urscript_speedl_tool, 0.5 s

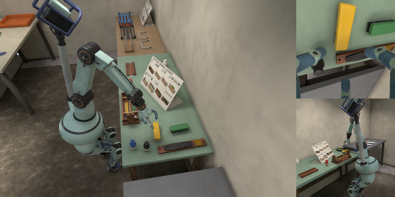R 16 974 693, 39 91 -13, 86 -41 -29, 75, tips 0 -46 147, 39 23 147, -40 23 147. Base. Camera 1139, 0 73 69, 100 1 0

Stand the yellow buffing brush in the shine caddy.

speedl(in_tool([0.129, -0.005, 0.048, 0.39, 0.11, -0.69]), a=5)
rq_move(119)
set_thumb([0.000, 0.000, 0.000])
set_index([0.000, 0.000, 0.000])
set_middle([0.000, 0.000, 0.000])
set_base([0.000, 0.000, 0.000])
